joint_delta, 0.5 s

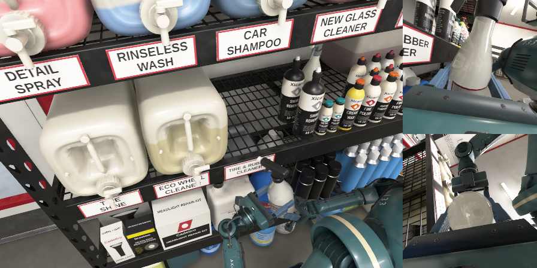R joints 44 3 -92 78 30 54 22, 303 219 776, -9 76 64, -99 -15 4, 77. L joints -31 50 23 124 -23 64 -86, 303 224 848, 20 -95 26, -98 -20 4, 78. Torso joints 169. Camera -114 564 1552, 74 -16 -65, -27 -96 -7

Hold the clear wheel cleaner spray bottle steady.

R500500500500500500500490 L500498498499502500500532
